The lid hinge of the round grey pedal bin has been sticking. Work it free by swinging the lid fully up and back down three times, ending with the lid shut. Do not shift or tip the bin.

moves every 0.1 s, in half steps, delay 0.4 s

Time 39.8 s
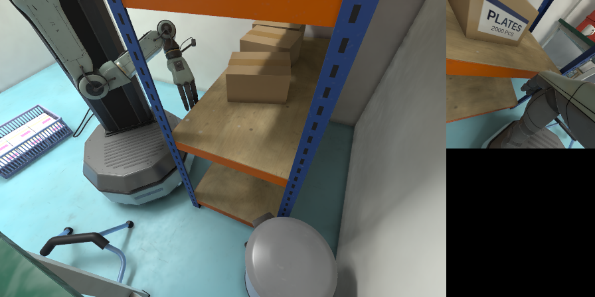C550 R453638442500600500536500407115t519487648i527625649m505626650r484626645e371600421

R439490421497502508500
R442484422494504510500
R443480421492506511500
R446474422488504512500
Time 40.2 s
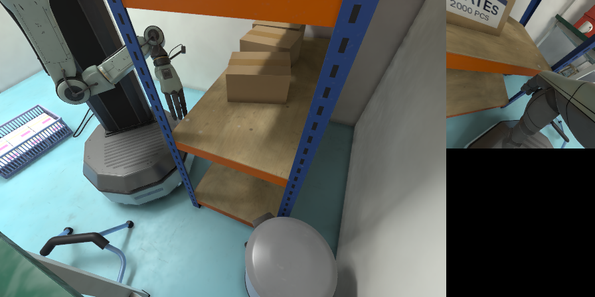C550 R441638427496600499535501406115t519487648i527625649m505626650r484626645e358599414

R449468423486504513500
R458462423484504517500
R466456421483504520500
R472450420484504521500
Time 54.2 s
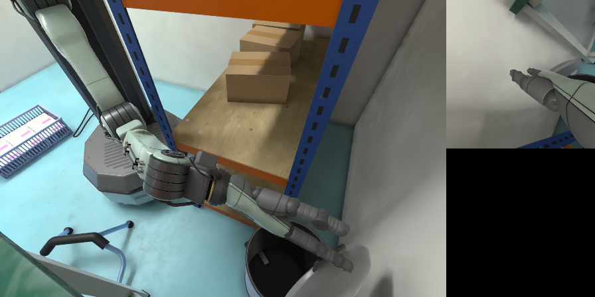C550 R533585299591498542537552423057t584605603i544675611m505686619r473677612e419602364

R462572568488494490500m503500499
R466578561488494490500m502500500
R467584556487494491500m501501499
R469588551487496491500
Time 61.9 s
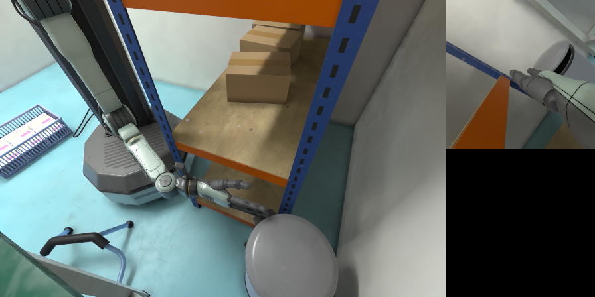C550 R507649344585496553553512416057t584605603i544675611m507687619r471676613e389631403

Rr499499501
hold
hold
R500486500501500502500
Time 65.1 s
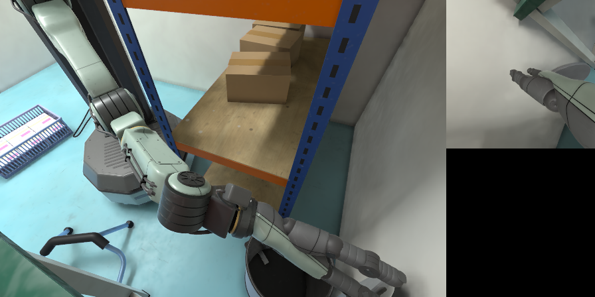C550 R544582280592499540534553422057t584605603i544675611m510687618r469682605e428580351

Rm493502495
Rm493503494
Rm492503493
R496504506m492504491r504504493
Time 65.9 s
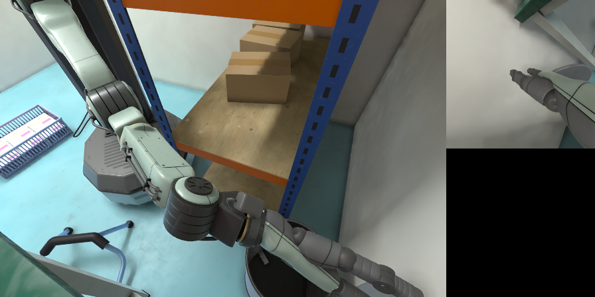C550 R546582277593500538532552421058t584605603i544675611m510688618r469681606e430575350

R459514562504494498500m492504495r501502494
R457522570504494498500m493501499r499502495
R454532578503494496500m494499502r498499500
R452542584502492495500m494498503r498496505
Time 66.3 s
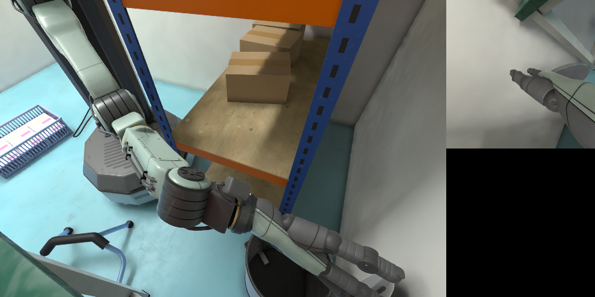C550 R543582284592500539534552421058t584605603i544675611m508689612r472682605e427585354

R452552584502492495500m495497504r498497505
R456562582499492494500m496498503
R458570578496490491500m496499502
R460570573493492490500m501500501
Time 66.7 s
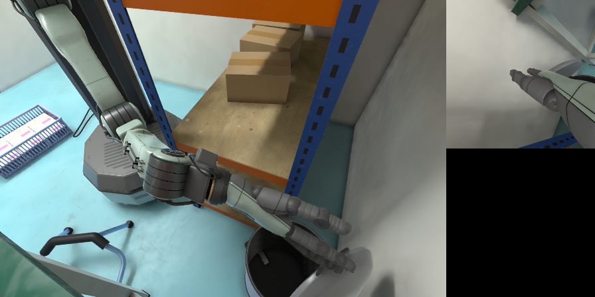C550 R533585299591499542537551422059t584605603i544675611m506691612r473681607e419602364

R460572569491494491500m504500501
R464578562488494490500m505500500
R467584556487494491500
R470588553487494491500
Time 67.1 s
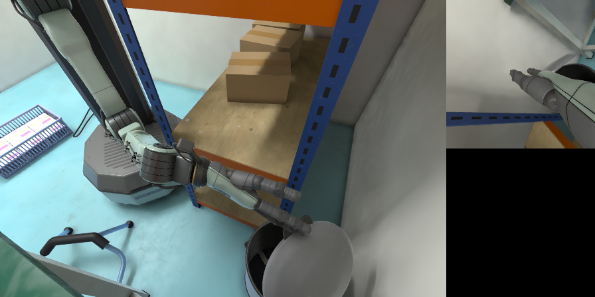C550 R523597316589497546542546422058t584605603i544675611m502688616r471677612e408618379

R472590547484496490500
R476592541484496490500
R478592537484496490500
R482592531482498491500
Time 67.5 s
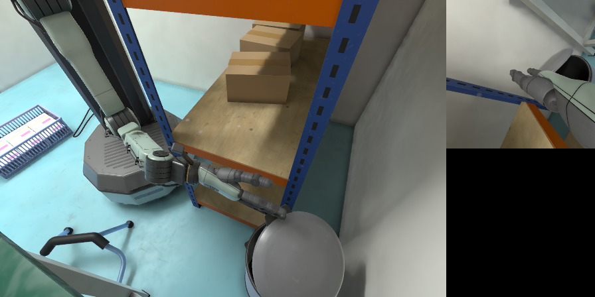C550 R515614330587495549547536419057t584605603i544675611m507686619r471677611e397627393

R486590525483498493500r501500501
R487586520486498494500
R491572513488498493500
R495556507488500495500
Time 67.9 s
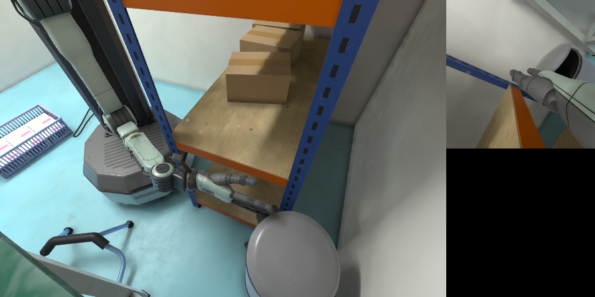C550 R509634340585495552552522417057t584605603i544675611m507686620r470677611e390631402

R499538503492500497500r501501498
R501524502r501502497
R500510500498500501500r500502497
hold
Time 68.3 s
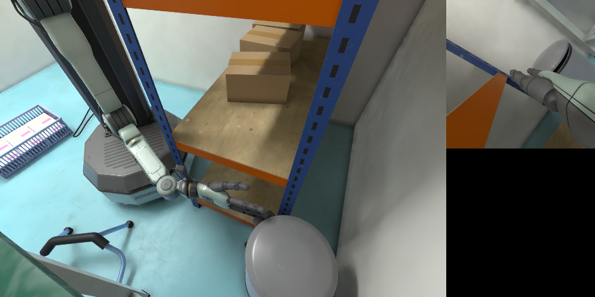C550 R506653344584496553554509416057t584605603i544675611m507686620r471676613e390631403

Rr499502497
hold
R496500502
R487500506
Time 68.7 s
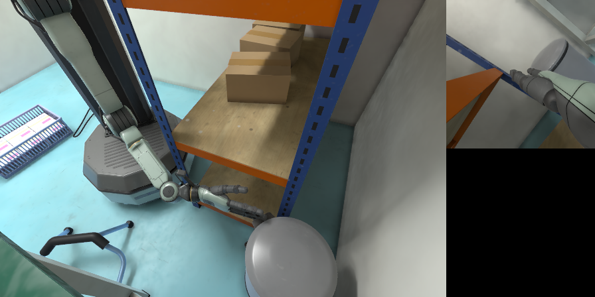C550 R506659345585496553553506416057t584605603i544675611m507686620r472675615e391630401

R474500511
R454500516
R438500519
R426500525
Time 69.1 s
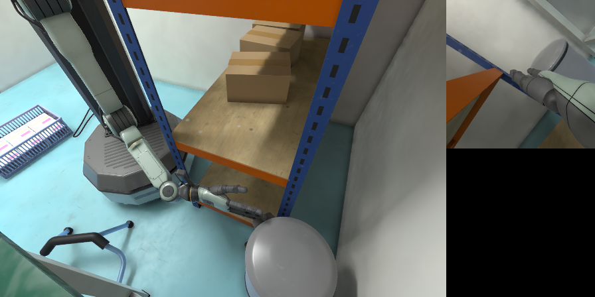C550 R505659345585497553553506416057t584605603i544675611m507686620r471675615e391630401

R422498527
R427500525
R441500520
R458500514
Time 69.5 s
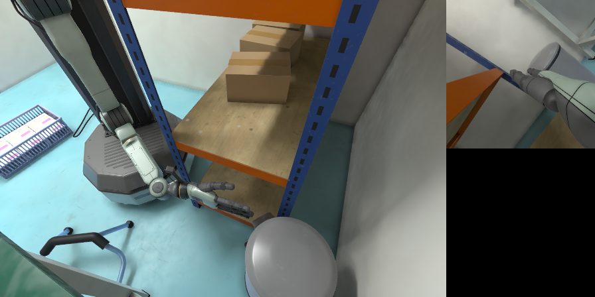C550 R494659349585497553553506415057t584605603i544675611m507686620r471675615e384633408

R475500508
hold
hold
hold
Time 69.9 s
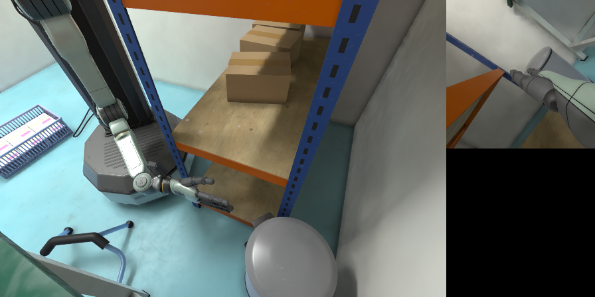C550 R479659354585497553553506415057t584605603i544675611m507686620r471675615e375634419

R500500500
hold
hold
hold
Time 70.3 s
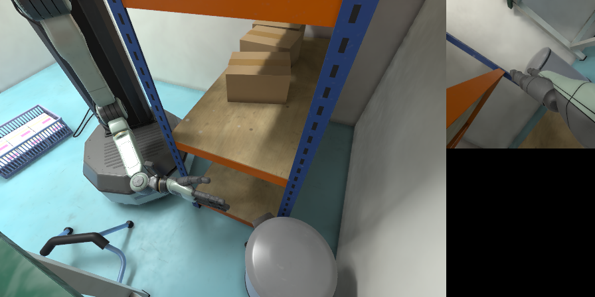C550 R477659355585497553553506416057t584605603i544675611m507686620r471675615e374634421

hold
hold
hold
hold
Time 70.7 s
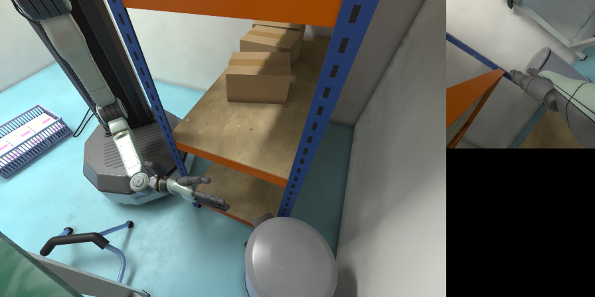C550 R477659355585497553553506416057t584605603i544675611m507686620r471675615e374634421

hold
hold
hold
hold
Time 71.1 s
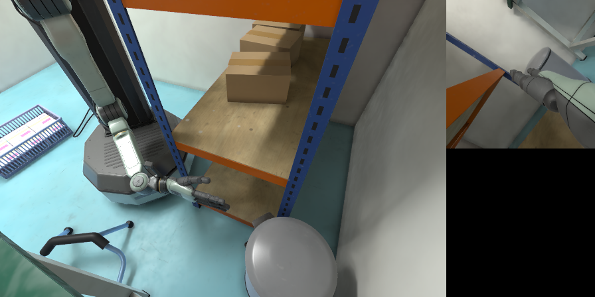C550 R477659355585497553553506416057t584605603i544675611m507686620r471675615e374634421

done
